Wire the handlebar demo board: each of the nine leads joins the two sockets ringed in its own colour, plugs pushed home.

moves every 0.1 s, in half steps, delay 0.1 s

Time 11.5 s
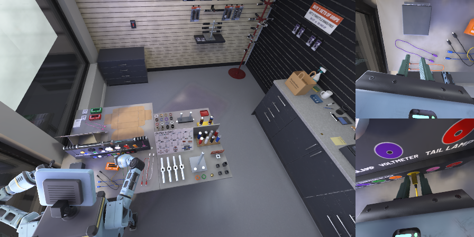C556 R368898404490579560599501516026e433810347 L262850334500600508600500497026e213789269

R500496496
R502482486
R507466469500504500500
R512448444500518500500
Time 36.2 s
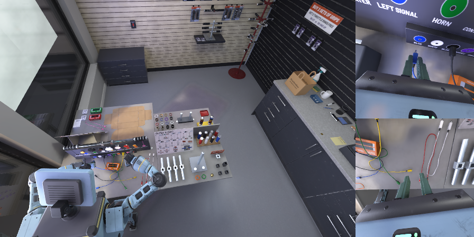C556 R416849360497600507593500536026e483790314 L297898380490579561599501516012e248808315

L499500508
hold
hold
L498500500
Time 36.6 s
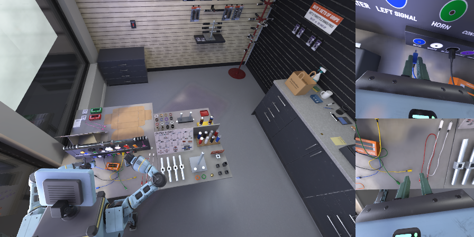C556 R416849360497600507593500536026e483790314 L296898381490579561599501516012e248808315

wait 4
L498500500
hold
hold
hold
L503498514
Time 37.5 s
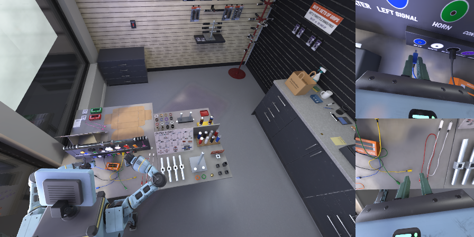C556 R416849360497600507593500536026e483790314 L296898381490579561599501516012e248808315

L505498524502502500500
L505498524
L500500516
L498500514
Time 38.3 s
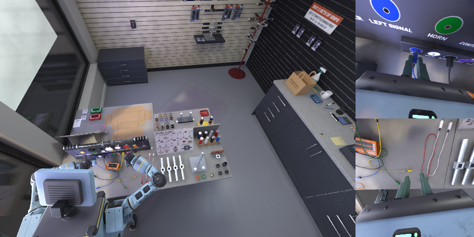C556 R416849360497600507593500536026e483790314 L296897388490579561599500515012e251809317

L495498525
R500502502
hold
hold
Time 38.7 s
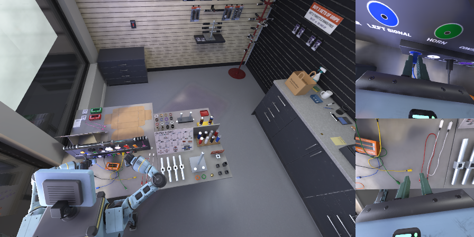C556 R416849360497600507593500536026e483790314 L296897389490579560599500515012e252809317

R489508495504522502500 L497498510
R478516486510548501500 L497498506504500500514
R472520479514564500500 L498498504
R467522473514570500500
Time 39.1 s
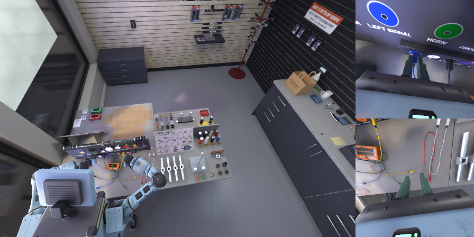C556 R413852357500599514600499507026e482790315 L296897390490578561599500516026e251809317

R469524471516574498500e471488533 L501498494
R471524471516576496500 L502484486
R471524471515576494500 L502472478
R470528469513578493500 L500460464498500500500
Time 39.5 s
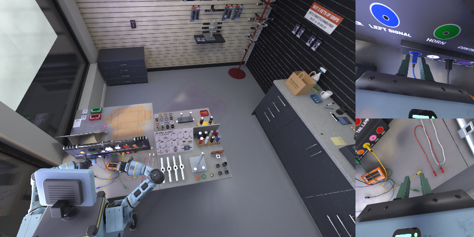C556 R406857351513596523589499454026e474788324 L296894387490578562599500515026e249807316

R470530467513578489500 L497450450494502501500
R472532465511580487500 L490440443492502499500
R470536461510586485500 L470438431484504498500
R467542457508590483500 L451436423475508497500e429448437
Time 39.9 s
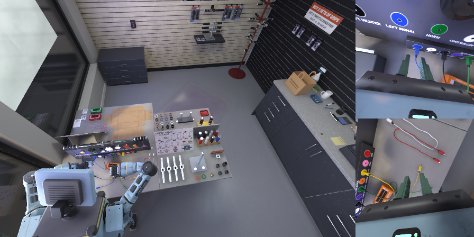C556 R401863344531593519555499416026e455791338 L295884377492581558599500514026e240796310

R463548454506596479500 L439434416469510495500e421450420
R458554448502600478500 L432434413465510496500
R456556444497602476500e422558525 L432430411466510498500e429468403
R456558444496600478500e443560514 L432428409466512498500e435484400
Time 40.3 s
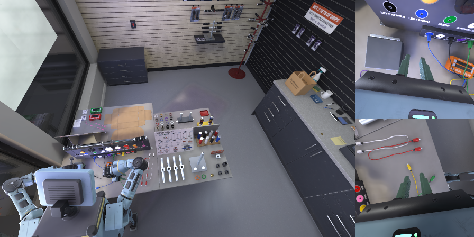C556 R391876332551585487477499403026e435802347 L279867357497593537600500506026e224787291

R459550454494584483500e466554506 L428430407464512498500
R468540463493564489500e486544500 L430432409464512498500
R487528475497536494500 L441438424470510499500
R508526479498514498500 L456456442476506501500
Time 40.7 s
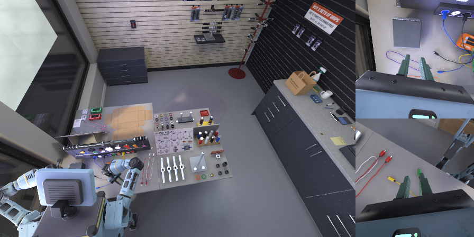C556 R385884324547579460435500424026e431811347 L266854340501599517600500498026e215785272

R516520484 L474476467486504502500
R513514491 L489490489494502501500
hold
R502502500
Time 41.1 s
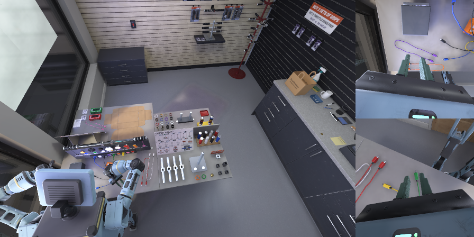C556 R387888321546579459433500426026e433813346 L262850334501600508600500496026e214785268

hold
hold
R502514498
R504530498
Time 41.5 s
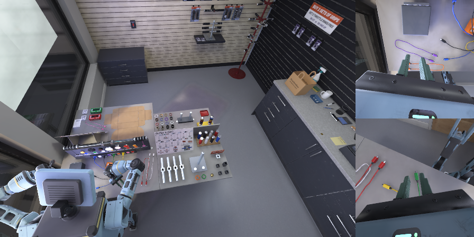C556 R387889321546579459433500425026e433814346 L261850334501600508600500496026e214785269

R506548495
R506556495
R508562495502500500500
R506560495
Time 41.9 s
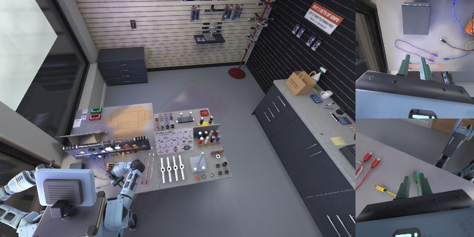C556 R389902320546579459433500426026e432821345 L261850334501600508600500496026e214785269

R505544493
R506526495
R504512498
R504508498
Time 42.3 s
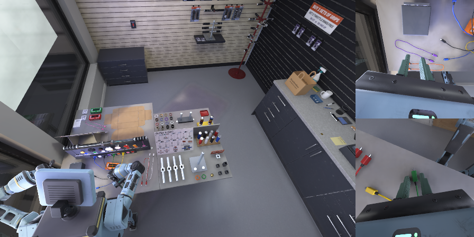C556 R390907320546579459433500425026e431825344 L261850334501600508600500496026e214785269

R504506498
R504508498
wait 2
R504504498
R504502498498500500474
R504500498
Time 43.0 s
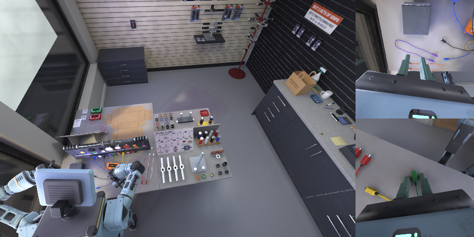C556 R390907320546579459433501425015e431825344 L261850334501600508600500496026e214785269

hold
hold
R500498498
R494480505500494500500
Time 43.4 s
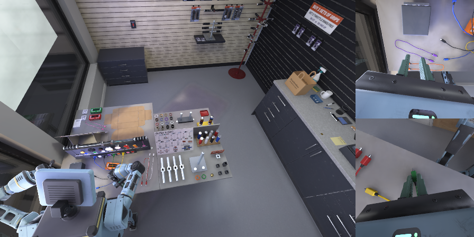C556 R390907319546579459433500425012e432825344 L261850334501600508600500496026e214785269

R487456511500486502500
R470432523500472502500
R457420535500460500500
R442422544500448498500e420446519
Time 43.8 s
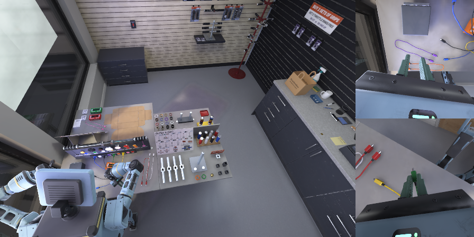C556 R385894324552579469449500414012e425817347 L262849334500600508600500496026e214785269

R431430552500440498500e407448512 L500502500
R426434556500436500500e400438505
R424436559502434502500e403426496
R422442559502432500500e406422486
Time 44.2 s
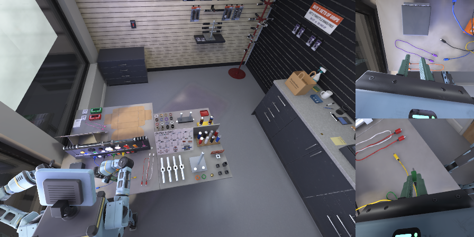C556 R369879335561579496493500400012e405804348 L262850334500600508600500496026e214785269

R416444561500432500500e413428479
R410452564500428500500e425446476
R406464564500426502500e439466478
R403474567500422502500e445476478
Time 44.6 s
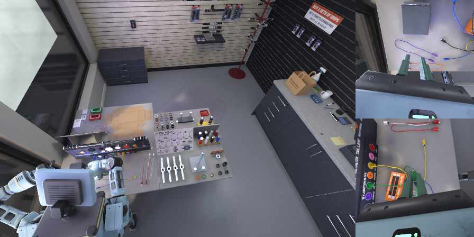C556 R350869348555579527544500410012e388792343 L262850334501600508600500496026e214785269

R399486567500420502500e458490482
R395498568500420502500e468506487
R394512564500420502500
R394522564500420502500
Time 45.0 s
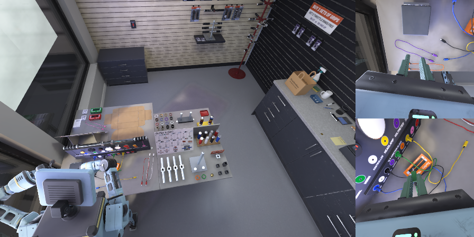C556 R328868362532579553586500449012e380792340 L262850334501600508600500496026e214785269

R396526562500422502500
R404528559500426502500
R416528559500434502500e502538504
R442530561500450502500e511548509
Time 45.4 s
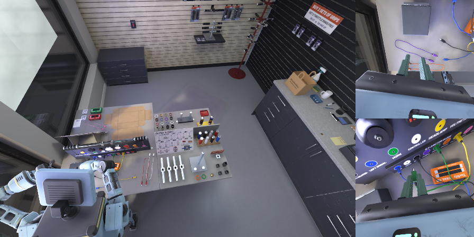C556 R307873375501579562600499500012e377797339 L262850334501600508600500496026e214785269

R466528562500466504500e513542509
R484518552500482504500
R494506539500494502500
R497504525
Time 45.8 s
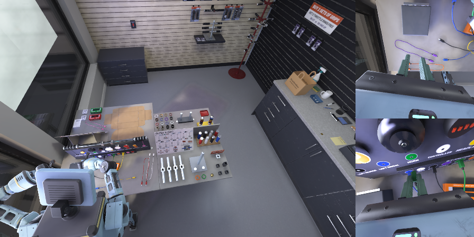C556 R302877386490578561599500517012e378804340 L262850334501600508600500496026e214785269

R498502516
R499500510
R499500508
hold
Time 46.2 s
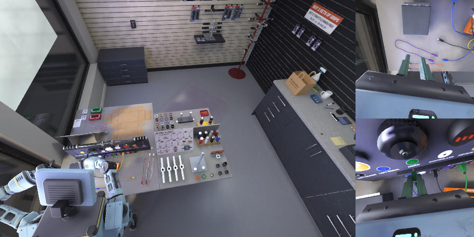C556 R302877389490578561599500517012e377805339 L262850334501600508600500496026e214785269

hold
hold
hold
hold
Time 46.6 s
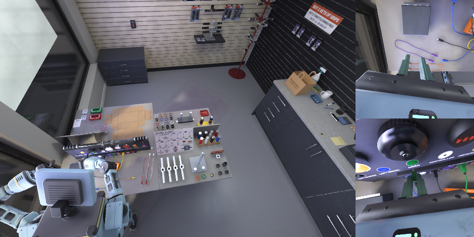C556 R301877389490579561599500516012e377805339 L262850334501600508600500496026e214785269

hold
hold
R501502510
R500502518
R498502520
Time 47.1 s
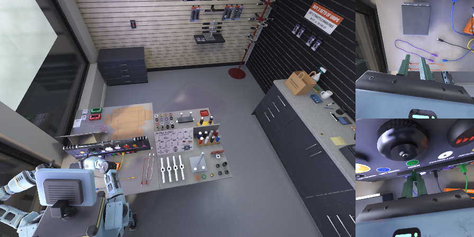C556 R302877390490579561599500516012e377806339 L262850334501600508600500496026e214785269

R496500519
R496500519
R500502520
R498502522
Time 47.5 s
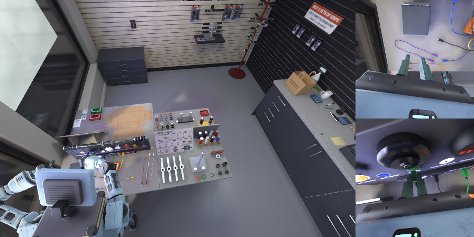C556 R301877393490579561599500516012e376807338 L262850334501600508600500496026e214785269

R499502526
R499502524
hold
hold
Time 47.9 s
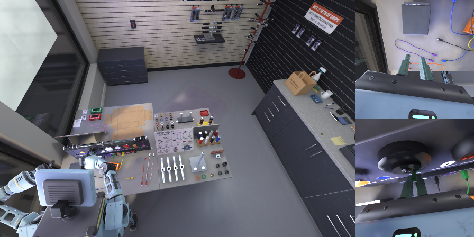C556 R301877395490579560599500516012e375808338 L262850334500600508600500496026e214785269

hold
hold
hold
R501502512
R503502508502500500514
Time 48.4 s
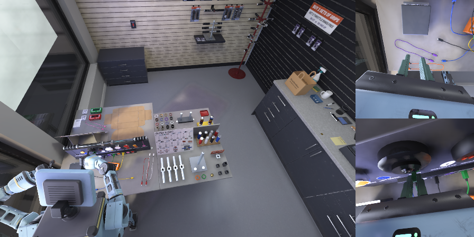C556 R301877395490579560599500516012e375808338 L262850334500600508600500496026e214785269

hold
R503502506
hold
R502496496
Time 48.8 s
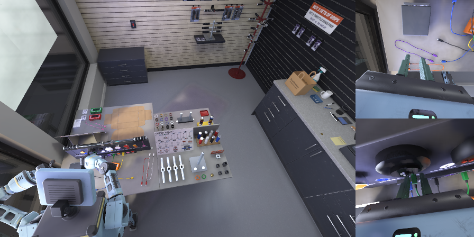C556 R301877396490579561599500516026e375808338 L262850334501600508600500496026e214785269

R502482484
R507466471
R521448455498500500500
R542442445496498500500
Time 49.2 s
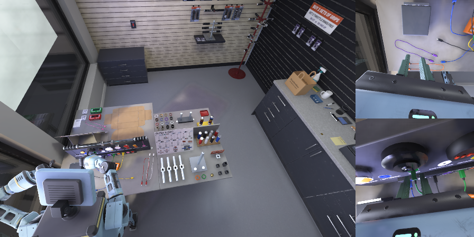C556 R302872391490579561599500517026e380801340 L262850334501600508600500496026e214785269

R575450450490496499500
R602468459484496498500
R617478467481496496500
R620484471481494496500 L504502502500496500500
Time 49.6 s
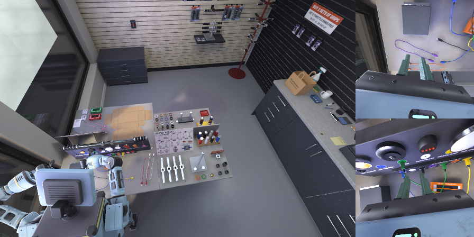C556 R320863381489583554598501519026e401789346 L262850334501600508600500496026e214785269

R622484473481494496500 L523510508508480501500
R620486471481494496500 L544522515516462502500
R608488474483494496500 L558530520521448504500
R594490480483496496500e589478482 L565534521521442506500
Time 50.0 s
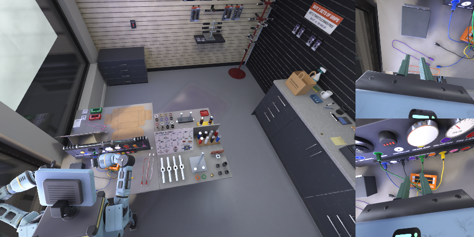C556 R347859375489590542597501524026e426784346 L270854337496598517598500521026e216784275

R588490480485496496500e582482479 L567536521523440508500
R588488480487496495500 L564540519523438512500
R590492478485496496500 L562544517520438514500
R596484480485496496500 L564546519520436516500
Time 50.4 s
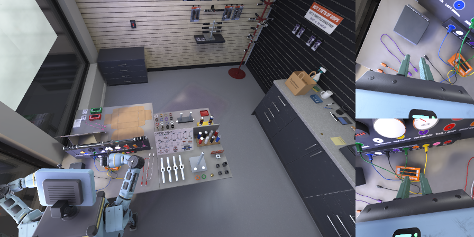C556 R364857371491594533596500527026e444781341 L282862341480594526583501556026e230782297

R610484474483494496500 L570560519520430520500
R618484473483494494500e604498440 L574570518519428524500
R622484473483494494500e594502436 L574572516515430525500
R620482473483494494500e591510430 L566566511513438523500
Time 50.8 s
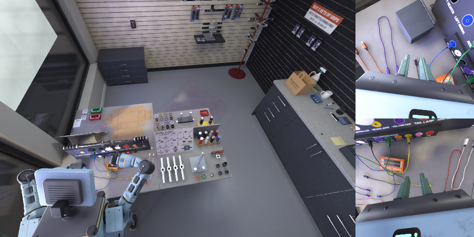C556 R391853366493598521595500531026e466781329 L299877345450585519538501592026e259793321

R622486471481494494500e585520426 L551554505508452517500
R606482474483494494500 L527534505505470512500
R582488479487496495500 L496528504
R551494488491498495500 L478526502
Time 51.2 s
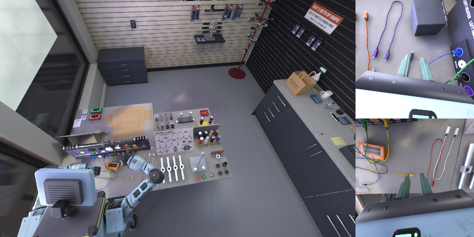C556 R412850361495599510594501535026e481786315 L306885346439579509515500599026e274803326

R522496496 L480516502500500500500
L490508501
hold
hold
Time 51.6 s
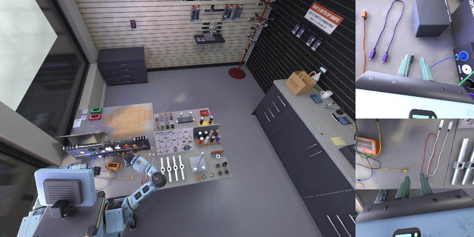C556 R417850360497600507593500536026e483786314 L303888346439579508514500599026e272804326

L500500500
hold
L498508500500502500500
L498524500500504500500
L496540498500508500500
